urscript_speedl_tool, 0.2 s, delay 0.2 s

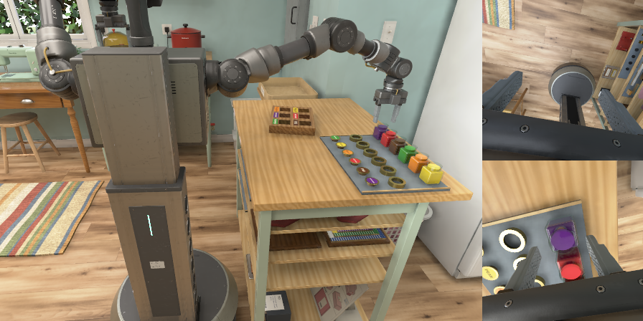R 589 452 1156, 0 100 0, 100 0 8, 66. L -548 208 1401, 0 100 0, 100 0 6, 110. Base. Camera 1390, 0 49 87, 100 -1 0

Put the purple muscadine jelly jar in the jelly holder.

speedl(in_tool([0.008, -0.001, 0.073, 0.00, 0.00, 0.00]), a=5) # right
rq_move(102) # right
speedl(in_tool([0.000, 0.000, 0.000, 0.00, 0.00, 0.00]), a=5) # left
rq_move(0) # left
set_base([0.000, 0.000, 0.00])
